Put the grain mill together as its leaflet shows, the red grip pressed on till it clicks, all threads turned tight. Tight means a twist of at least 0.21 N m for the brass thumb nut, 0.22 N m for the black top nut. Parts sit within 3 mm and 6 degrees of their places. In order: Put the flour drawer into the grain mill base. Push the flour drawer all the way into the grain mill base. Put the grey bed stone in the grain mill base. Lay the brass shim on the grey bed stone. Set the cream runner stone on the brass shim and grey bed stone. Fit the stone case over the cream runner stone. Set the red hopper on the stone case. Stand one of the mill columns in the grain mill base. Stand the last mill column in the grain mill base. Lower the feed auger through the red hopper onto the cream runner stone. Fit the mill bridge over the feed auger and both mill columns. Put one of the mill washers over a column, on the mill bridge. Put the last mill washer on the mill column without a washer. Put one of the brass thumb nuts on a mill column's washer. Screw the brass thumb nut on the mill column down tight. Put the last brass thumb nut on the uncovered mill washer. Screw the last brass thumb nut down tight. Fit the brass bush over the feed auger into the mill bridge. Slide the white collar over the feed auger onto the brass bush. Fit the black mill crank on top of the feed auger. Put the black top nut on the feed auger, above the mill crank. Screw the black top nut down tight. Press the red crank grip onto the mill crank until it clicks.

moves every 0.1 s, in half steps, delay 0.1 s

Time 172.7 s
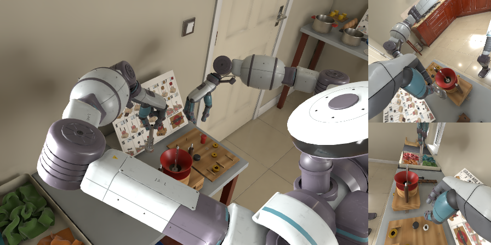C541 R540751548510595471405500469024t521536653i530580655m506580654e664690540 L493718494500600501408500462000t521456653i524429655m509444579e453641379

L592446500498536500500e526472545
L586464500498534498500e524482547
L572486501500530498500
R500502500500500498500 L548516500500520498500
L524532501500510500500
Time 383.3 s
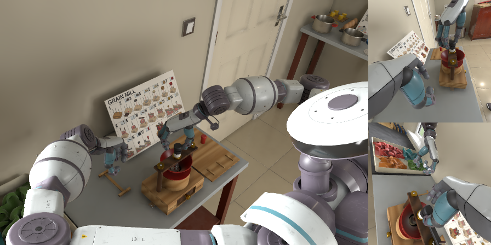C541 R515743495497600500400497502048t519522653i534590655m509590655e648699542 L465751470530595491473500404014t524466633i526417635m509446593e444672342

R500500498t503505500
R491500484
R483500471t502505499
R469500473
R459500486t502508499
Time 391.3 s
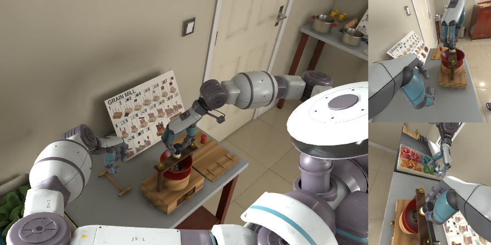C541 R518744495501600500403500477024t517537652i534581654m509582654e649694542 L465751470530595491473500404014t524466633i526417635m509446593e444672342

R500500500500486500500e498504500
hold
R500500500
hold
hold
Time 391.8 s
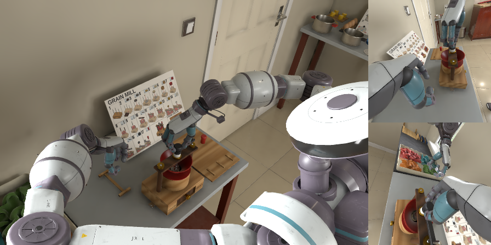C541 R518744495500600500404500473024t520537652i534582654m508580654e650694542 L465751470530595491473500404014t524466633i526417635m509446593e444672342

R500500498t506526492i498486496m500488495
R500500498500504500500t508535487i497482494m500483493
R500498496500514500500t508535486
R500498496502526500500t508537485i497480493m499482492
R500498496502534500500m499481492
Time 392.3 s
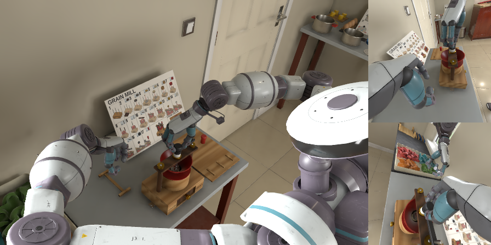C541 R518744495501600500402500480022t519538652i534581654m509580654e650694542 L465751470530595491473500404014t524466633i526417635m509446593e444672342

R500498498500536502500
R498498498500534502500
R500498498500534500500t514537485
R498498498500536500500
R498498498502536500500
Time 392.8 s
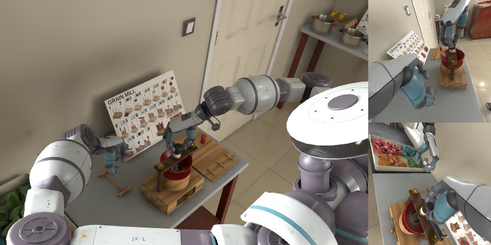C541 R518744495500600499400500509021t515538652i535579654m508580654e649696542 L465751470530595491473500404014t524466633i526417635m509446593e444672342

R500498498502536500500t516537485e478502501
R498498498500536500500
R498498498500536500500
R500498498500536500500t519537485
R498498498502536500500
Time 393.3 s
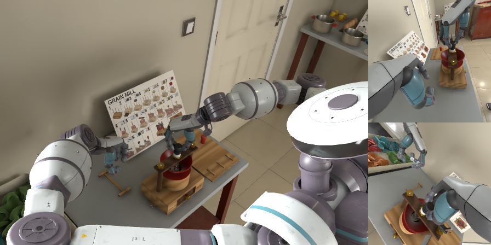C541 R518744494500600499408500539021t514538652i536579654m508580654e644698542 L465751470530595491473500404014t524466633i526417635m509446593e444672342

R498498498502536500500t520537485i495481493
R498498494500536498500e458504500
R498500494500534498500
R498500494502524500500t522537485i495480493
Rt523538484m500486494
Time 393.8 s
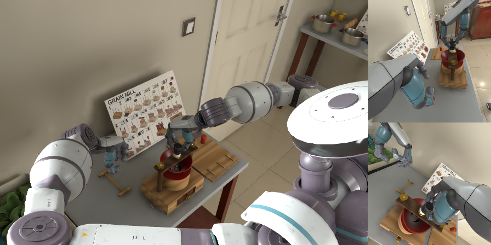C541 R518744495500600500423500564019t513539652i535580654m508576653e636700542 L465751470530595491473500404014t524466633i526417635m509446593e444672342

R498498492
R498498492500502498500
Rt524537484i496478492m499487494
Ri497476491m499490495
hold
Rt509535486i498480494m499489495
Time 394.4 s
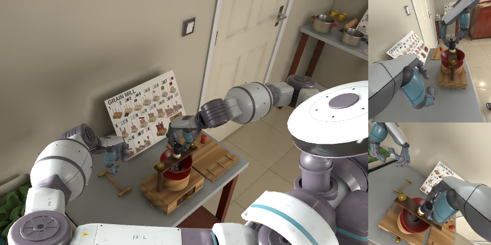C541 R518744496500600500424500565018t516539652i534582654m509573652e635700542 L465751471530595491473499404014t524466633i526417635m509446593e444672343

R491498486500504500500
R491498486500514500500
R493498488498526500500
R493498488498532500500
R491498488500532498500e448504497
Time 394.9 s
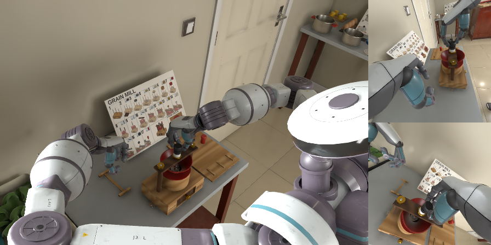C541 R518744496499600500434500575016t511541651i535581654m508574652e632701541 L465751470530595491473499404014t524466633i526417635m509446593e444672342

R493498488500532498500e446504497
R493498488500530498500e450506494
R494498490500520498500
hold
hold
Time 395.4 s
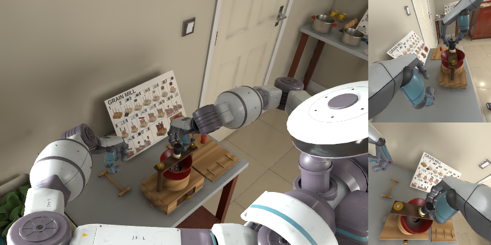C541 R518744495500600500452500588013t507543650i535579654m508575653e623703540 L465751470530595491473500404014t524466633i526417635m509446593e444672342

R500500498500500500500
hold
R498498496
hold
R498500500500500500500
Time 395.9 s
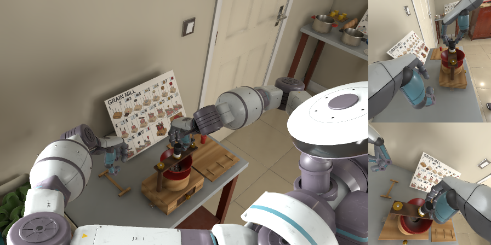C541 R518744495499600501452499588011t508545649i535580655m508573652e624703540 L465751470530595491473500404014t524466633i526417635m509446593e444672342

hold
hold
R498500498t517529489i495481493
R500500500500500500500
hold
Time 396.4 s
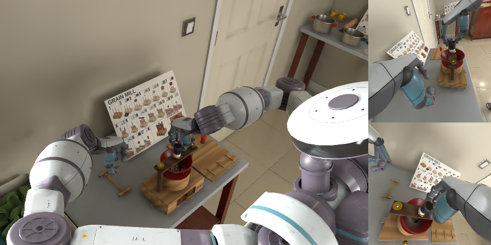C541 R518744496498600501452498588010t508545649i535580654m508571652e624703540 L465751470530595491473500404014t524466633i526417635m509446593e444672342

hold
Rt517532488i496476492m500491497
hold
Rt514529489i497475492m500493498
R492500496t513528489i497477493m499493497
Rt507514496i498488497m500497499
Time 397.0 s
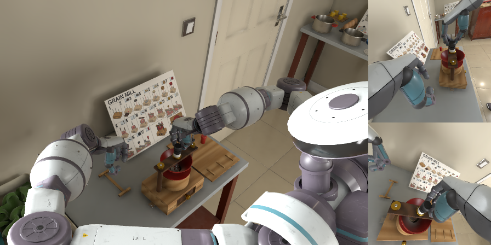C541 R519744496498600501453498588004t510548650i535580655m508564650e625703540 L465751470530595491473500404014t524466633i526417635m509446593e444672342

Rt500501500i499501500m500501500
Rt501500500m500502500
Ri499501500
Rt502500499i500501499m500502500
Rt502499499i500502499m501503500
Rt503494500i500505499m501509501
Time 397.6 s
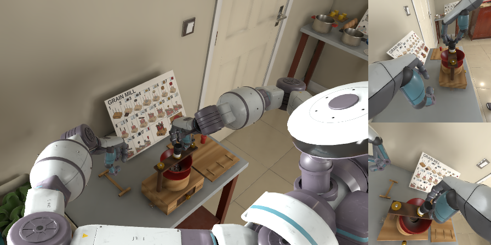C541 R519744496498600501452498588008t509545650i534583655m508566649e625703540 L465751470530595491473500404014t524466633i526417635m509446593e444672342

Rt509486503i500508500m501519504
Rt512481503i500509500m501524504
Rt515482503
Rt507492501i500502500m500506501
Rt501500501i500499501m500499501
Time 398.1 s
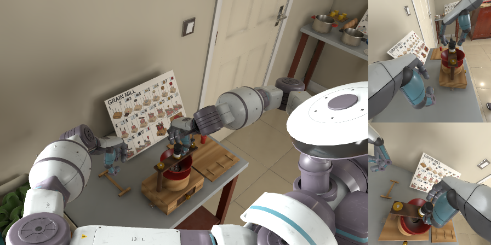C541 R518744496498600501452498588048t523523653i534593654m509592654e624703540 L465751470530595491473500404014t524466633i526417635m509446593e444672342

R498498496500500498500t497504500i500497500
R494494490498502496500t498503500i500497500
R492492490498482496500m500499500
R496496496498450498500i500499500
R502500502498426500500e587476510
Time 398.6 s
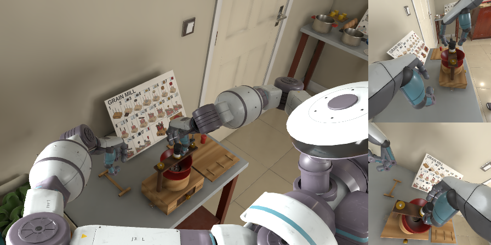C541 R517743494501600500444500583043t522526653i534590655m509589655e623703540 L464751470530595491473500404014t524466633i526417635m509446593e444672342

R506500504498420502500
R506498504498418502500
R502500502498418502500e578476500
R500502502498418502500
R498500504498420502500
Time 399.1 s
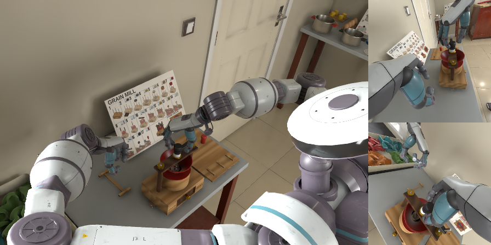C541 R518743494501600501403501525043t522526653i534590655m509589654e643697542 L465751470530595491473500404014t524466633i526417635m509446593e444672342

R500500504498440502500
R500502504498472502500
hold
R500502500
hold
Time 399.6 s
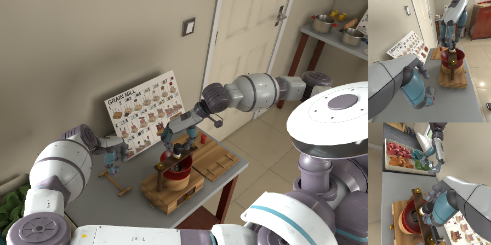C541 R518743495500600501400500491043t522526653i534590655m509589654e649695542 L465751470530595491473500404014t524466633i526417635m509446593e444672342

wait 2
Rt500503500i500496500m500496500
Rt500507500i500492500m500493500
Rt500510500i500490500m500490500
Rt500511500i500490500m500489500
Rt500506500i500499500m500499500
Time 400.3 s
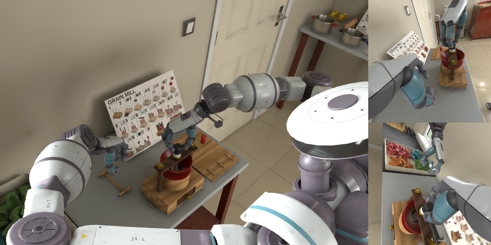C541 R518744495500600500400500491027t522534653i534582655m509582655e650695542 L465751470530595491473500404014t524466633i526417635m509446593e444672342

Rt500503499i499498499m499498498
Rt501510497i498495498m499495497
Rt501516495i498491497m499491496
hold
Rt501511497i499491498m500492498
hold
Ri499492498
Rt501513497i499492498
Rt502524493i498487496m500488495
Rt503533488i498482494m499483493
R502500500500508500500t503533488
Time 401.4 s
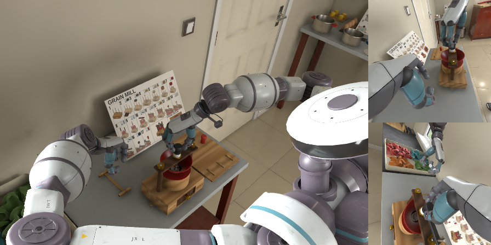C541 R517744495500600500400500491023t522536653i534580655m509580654e649695542 L465751470530595491473500404014t524466633i526417635m509446593e444672342

R500498500500520500500t503534487i497481494m499482493
R500498500500530500500t503535486i496480493m499482492
R500498500500534500500t505535486e490500500
R500498500500534500500t507537485m499480491
R500498500500534500500
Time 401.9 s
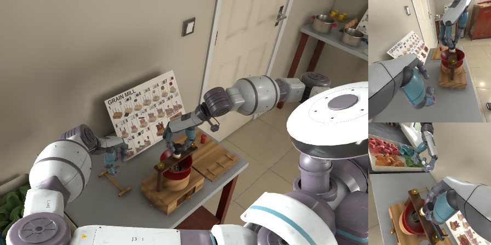C541 R517744494500600500401500513022t517537652i534578654m508580655e648696542 L465751470530595491473500404014t524466633i526417635m509446593e444672342

R502498502500534500500t511537485
R502498502502534498500
R500500500500498500500
Rt516536486m499477490
Rm499478491
